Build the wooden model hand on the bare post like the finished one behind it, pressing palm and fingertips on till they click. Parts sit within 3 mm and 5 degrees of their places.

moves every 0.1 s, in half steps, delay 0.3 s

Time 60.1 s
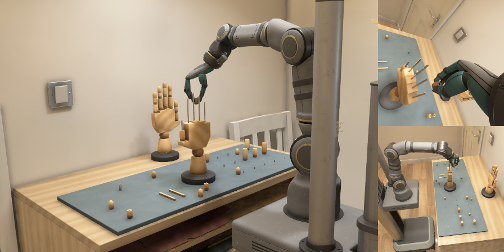C512 R501544588500600500403500524007t512528604i520547605m505548605e568505519

R456506418499522502500
R465548435500520500500
R480582466498518499500
R492596487498516499500
R498590499499514502500
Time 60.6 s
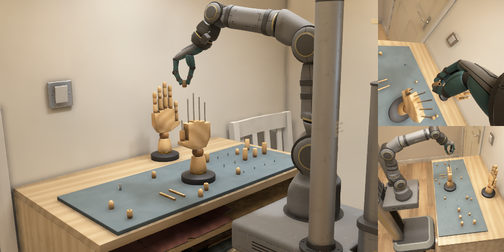C512 R492532572499600500409500541007t512528604i520547605m505548605e574504514

R501572503500510500500
R499542502
hold
hold
Rt502510497m500496499
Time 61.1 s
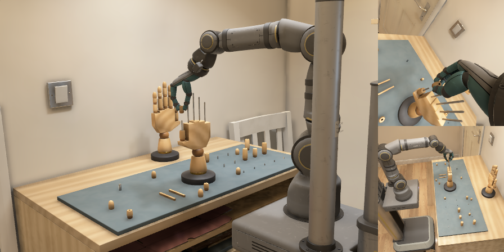C512 R491551568500600500414500551007t512528604i520547605m505548605e578504512

hold
R502500501
R500508500504500499500
R500516500509500499500
R497522501
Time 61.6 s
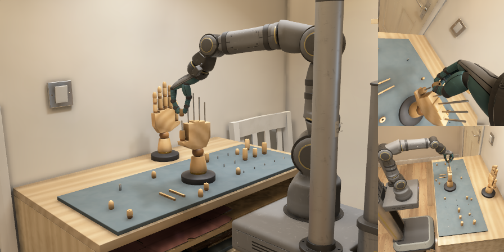C512 R491552568500600499414500551007t512528604i520547605m505549605e578504512

R499522502505500497500
R499526502506500494500
R498530499510500489500t501507498i499495498m500497499
R498534499510500491500t500502499i500498499m500499499
R498536499t500499500i500501500m500501500
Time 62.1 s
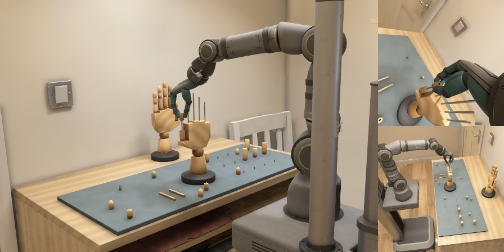C512 R491556568501600504414499551007t512528604i520547605m505548605e578504511

R501526503t500499500i500501500
Rt500499500i499502500m500502500
Rt500498500i500503500m500503500
Rt501494500i500508500m500507500
Rt501491500i500511500m500509500
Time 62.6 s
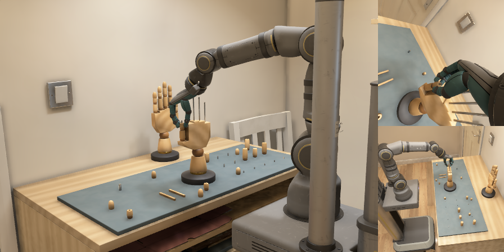C512 R490563568506599509414501551010t512527604i520549606m505550605e577504511

Rt501494500i500508500
hold
Rt500501500i500499500m501500500
R499482502500498500500t500499500i500501500m501501500
R499458502498494499500
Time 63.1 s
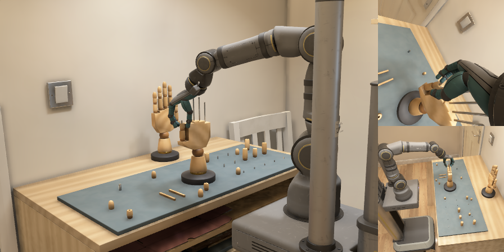C512 R491563568506599509414501551028t513519604i520559606m505559605e577504511

R499424502498488499500t500499500m500501500
R502398501498484499500
R501380503497480501500
R502376507497480501500
R512396534497478501500
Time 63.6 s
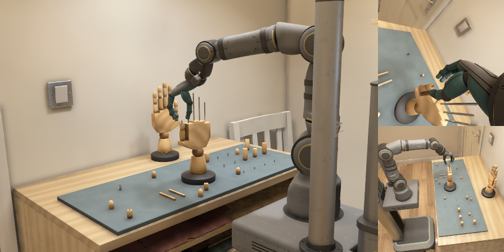C512 R490551568506599509411501546029t513518604i520560606m506560605e577504512

R523432569496476501500
R536472601496472501500
R539502616496470501500
R538532612497470501500
R534560600497472501500
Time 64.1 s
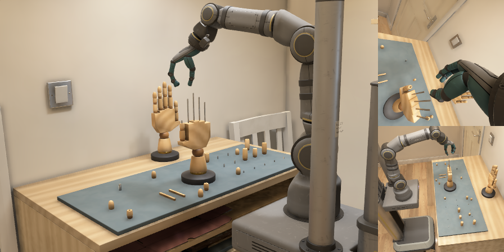C512 R493531576504600507405501531029t513518604i520560606m506560605e573504514

R528584585497472501500
R526598574497472501500
R523604569498474499500
R525606565498474499500e464534562
R523608565497474501500e464542568
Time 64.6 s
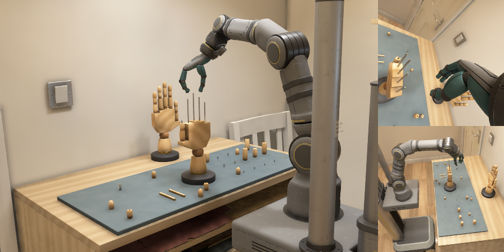C512 R501542598502600505400501508029t513518604i520560606m506560605e560508527

R523608565497474501500
R523606565497474501500
R523606565497474501500
R520606559497474501500
R517608550498476499500
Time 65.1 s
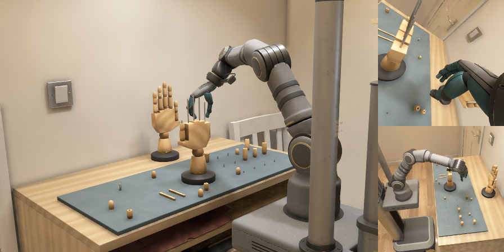C512 R506567613500600503401501487029t513518604i520560606m506560605e553516541

R512596534498480499500
R506578519498484499500
R504550508499490502500
R501524503
hold
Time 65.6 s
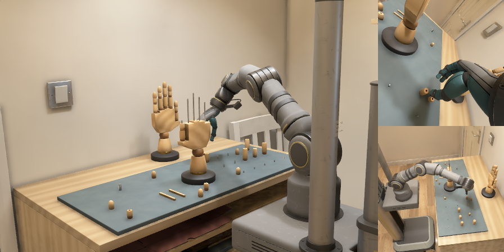C512 R510590625500600500405500469029t513518604i520560606m506560605e551533559

hold
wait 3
R501500498
hold
hold
hold
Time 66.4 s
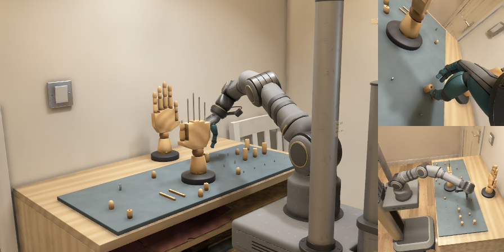C512 R510595625499600500406499466029t513518604i520560606m506560605e551537562

R501514503501500498500
R503530503t500502500i500496500m500497500
R503540503t500505500i500494500m500495500
R501538503i500494500m500495500
R500524500500498500500t500504500i500494500m500495500
Rt500504500i500494500m500494500
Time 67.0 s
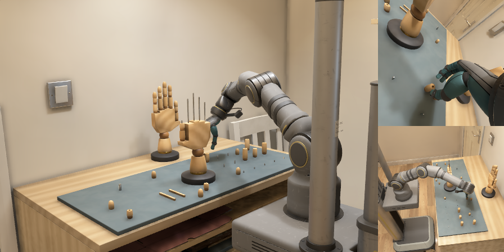C512 R510598625500600500406500466029t513519604i520560606m506560605e550537562

Ri500494500m500495500
Rt500503501i500494500m500494500
Rt500504500i500493499m500494499
Rt500501499i499498499m500499499
Rt500506498i499497499m500498499
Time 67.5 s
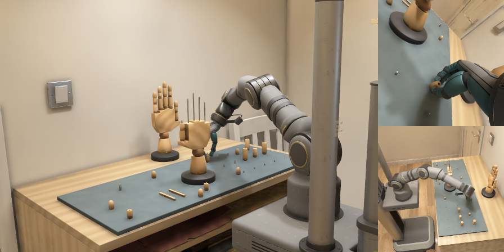C512 R510603625500600500406500465014t513525604i520550606m506551606e550539563

Rt501510497i498496498m499497498
Rt501511497m499496498
R502494501500502500500t501511497i499494498m499494498
R501472498500504500500m500494498
R500444494500510500500i499493498
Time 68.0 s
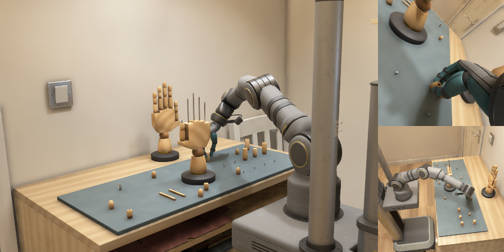C512 R510603625500600500406500465010t513526604i520548606m505550605e550539563

R499418483500520500500e499444460
R499406470500532500500
R498402461500540500500
R498402455500544500500
R499404453500546500500
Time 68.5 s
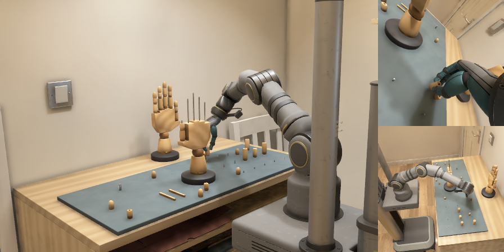C512 R510595624500600500404500471009t513527604i521547606m505549605e550534559

R497404453499544502500
R497404453497544501500
R499404453498544499500
R499404453498544499500
R499404453500544500500
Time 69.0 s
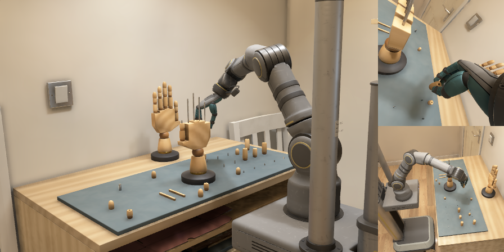C512 R510572614500600501400500505009t513527604i521547606m505549605e554515541

R498404455500544500500
R497406453500544500500
R497406453500546500500
R496414448499546502500
R496440437497546501500
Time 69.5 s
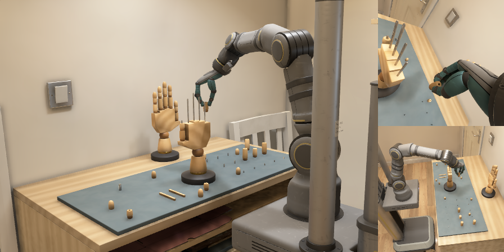C512 R509551603500600500408500539009t513527604i521547606m505549605e564506524

R497472427498542499500
R498504438500532500500
R499522460500520500500
R498522482
hold
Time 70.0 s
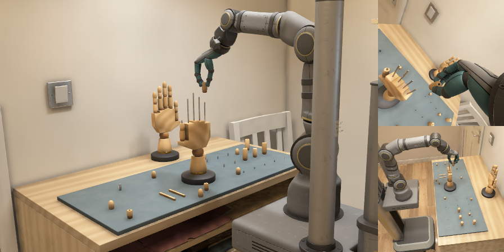C512 R508535588500600500429500570009t513527604i521547606m505549605e579504512

hold
hold
hold
hold
R501502503
hold
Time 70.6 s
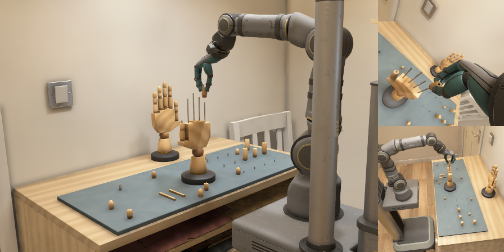C512 R508538584499600500433500574009t513527604i521547606m505549605e581504511

hold
R499500502
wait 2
R499510504499500497500
R499522504499500496500
R499530504
R499536502
R499552502
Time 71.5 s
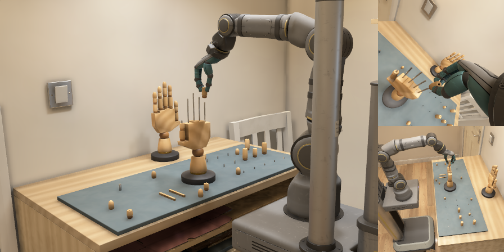C512 R508538584500600500433500574009t513527604i521547606m505549605e581504511

R499572502t501508498i498495498m500496498
R499574502t500503499i499498499m500499499
R500562500t500499500i500501500m500501500
R500538500t500499500i500501500m500501500
Rt500498500i500502500m500502500
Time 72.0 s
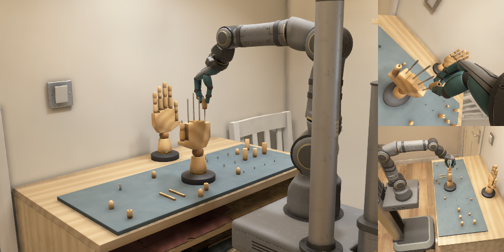C512 R508549585501600500433501574009t513527604i521547606m505549605e581504511

Rt500498500i500502500m500503500
Rt500494500i500507500m500508500
Rt500493500i500511500m500510500
Rt500495500m500507500
Rt500498500
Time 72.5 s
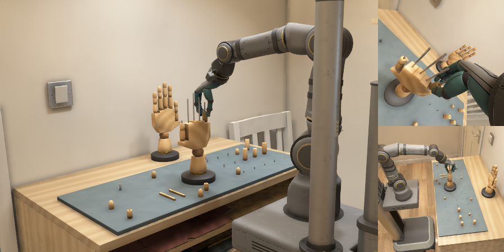C512 R508557584501600500433501574014t512524604i520550606m505551605e581504511

R499498502t500502500i499500500m500499500
R499480502500504500500t500501500i499500500m500499500
R499454502500508500500
R499422502500514500500m500501500
R501398503500520500500
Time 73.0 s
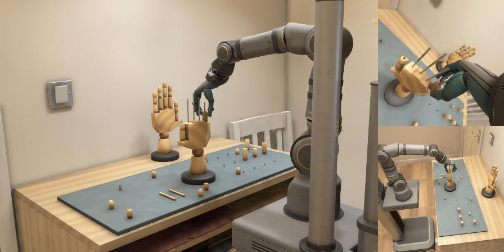C512 R508557584501600500433501574029t512518604i520560606m505560605e581504511

R501390492500526500500
R500400475500530500500
R500430445500534500500
R497464421500538500500
R498502413500542500500e527504482
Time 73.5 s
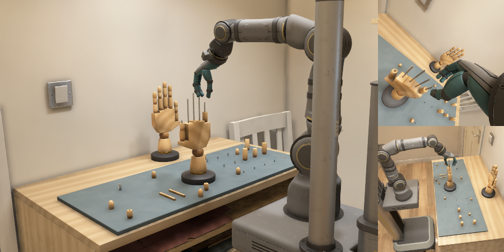C512 R508538584501600500444501583028t512519604i520560606m505560605e580504510

R498530419500542500500
R498558438500542500500
R498582455500544500500
R499598466500544500500
R499604470500544500500
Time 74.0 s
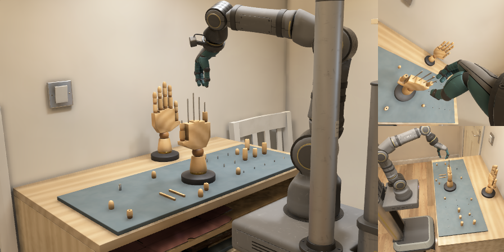C512 R508533568501600500469501595028t512519604i520560606m505560605e584505507

R499606472500542500500
R500606475499542502500
R501606479499542502500
R500606481499542502500
R499604485500542500500
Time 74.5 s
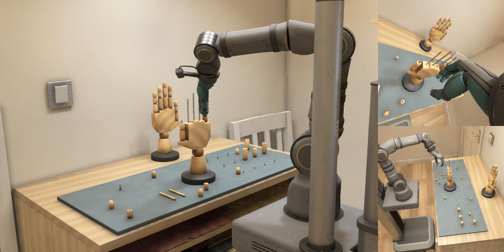C512 R507554559501600500503500600028t512519604i520560606m505560605e583505505

R499602489500540500500
R500600494500538500500
R501600496499538502500
R501590498499534502500
R500572500499526502500
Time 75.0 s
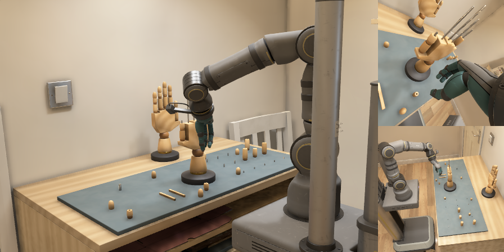C512 R507579554501600500535499594028t512519604i520560606m505560605e572504510

R499546502500516500500
hold
hold
hold
hold
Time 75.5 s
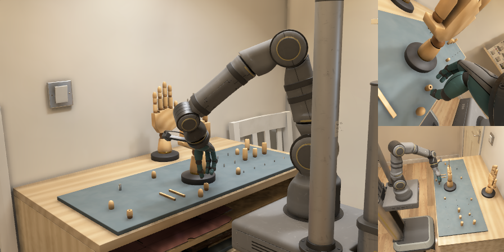C512 R507598553500600500557499582028t512519604i520560606m505560605e558507517

hold
R501516503
R501530503499500502500t500503500i500496500m500497500
R501540503t500505500i500494500m500495500
R502536501i500494500m500495500
R502524501t500504500i500493500m500494500
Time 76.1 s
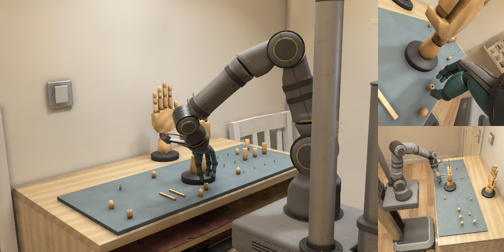C512 R507599554500600500557499582028t512519604i520560606m505560605e558507517

Rt500504500i500493500m500494500
Rt500504500i500493500m500494500
Rt500504500i500493499m500494499
Rt500499500i500498499m500494500
Rt500502500i500497499m500499500
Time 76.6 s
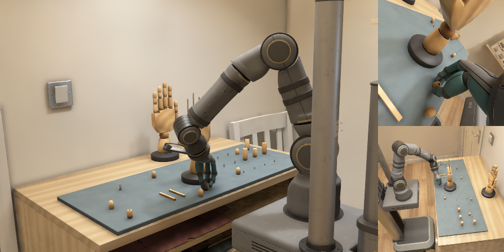C512 R508605553500600500557500582013t513525604i520550606m505552606e554508519

Rt501507498i499496499m500499499
Rt501512497i499494499m500498498
Rt501510497i499495498
R501494503i499494498m500496498
R501472503500492500500
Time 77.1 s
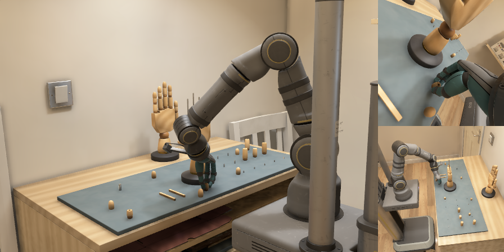C512 R508605553500600500557500582009t512526605i520547606m505548606e554508519

R501444503500484500500
R501412503500472500500
R501390504500464500500
R501376509500460500500
R501374511500460500500
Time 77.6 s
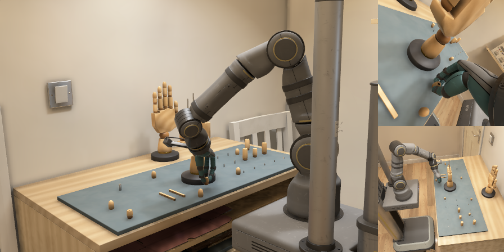C512 R508599554500600500552500585008t513527604i520547606m506548605e558507517

R501380515500458500500t501510497m499496498
R501386517501458498500t501511497i498493498m499495498
R501390522501456498500t501510497i499494498
R501390523500456500500t501508498i499495498m500496499
R502392526500456500500
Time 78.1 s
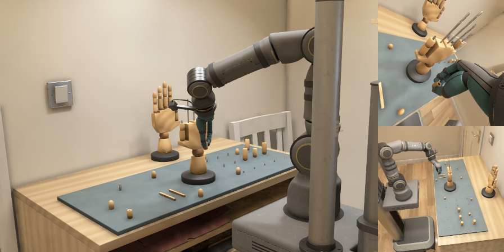C512 R508572556499600500522500597007t513527604i520547606m505548605e576504508

R501392528502456501500
R501394530502458501500t500508498
R501396534502456501500
R502410543501456498500
R502428558501456498500
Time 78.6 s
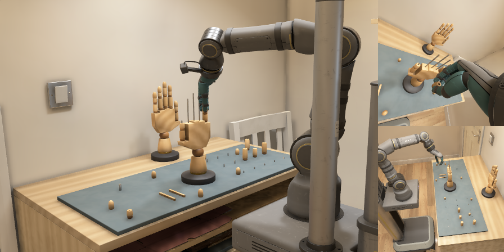C512 R508547561499600500488500599007t513527604i521546606m505548605e585505504

R502456577500458500500
R502482589502458501500
R503518585502458501500
R502544568502462501500t501510497i498495498m500496498
R501560540500470500500t501511497i498494498m500495498
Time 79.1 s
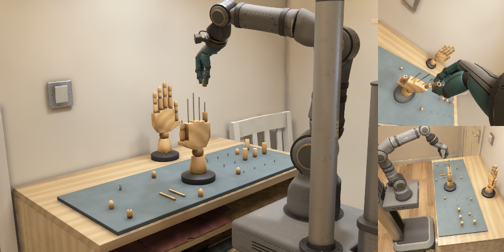C512 R508530573499600500456500590007t513527604i521546606m505548606e585505507

R500558519500478500500t501512496m500495497
R501540504t501510497i499495498m500496498
R501518503502494501500t501508498
hold
Rt500508498
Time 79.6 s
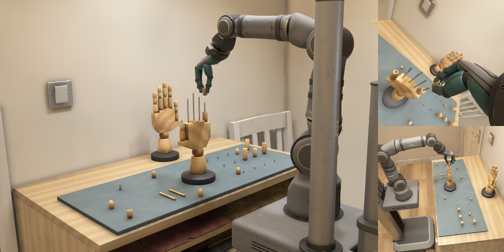C512 R508540584499600500435499576007t513528604i520546606m505548605e582505511

hold
R500502500
R497510501499500502500
R497520501499500504500e509502505
R499528502
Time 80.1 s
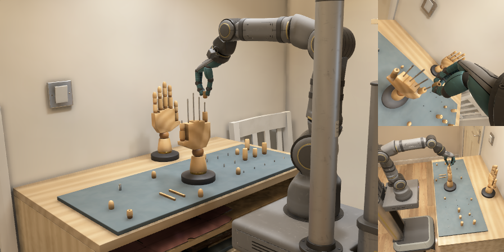C512 R509541584499600501434499575007t512527605i521546605m505548605e583505510

R499534502t501506498i499497499m500497499
R499542502t500502500i500499500m500499500
R499544502t500499500i500501500m500501500
R499532502t500499500i500501500m500501500
Rt500498500i500502500m500502500
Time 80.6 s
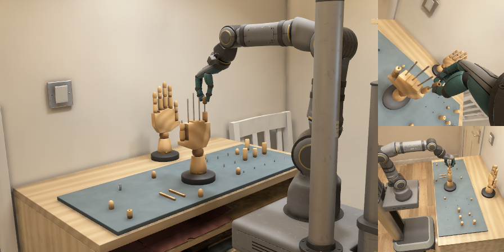C512 R508546584497600500434498575008t512527604i521546606m505548605e584505511

Rt500498500i500502500m500503500
Rt500495500i500507500m500507500
Rt500493500i499511500m500509500
Rt500495500
hold
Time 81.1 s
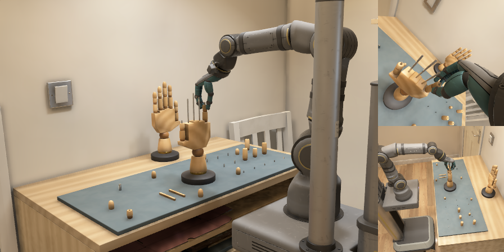C512 R508552584497600500434498575013t512524605i521549606m505551606e584505511

hold
R501496503t501502500i500499500m500499500
R504472506t501499500i500502500m500502500
R512450515
R536452544500492500500t500498500
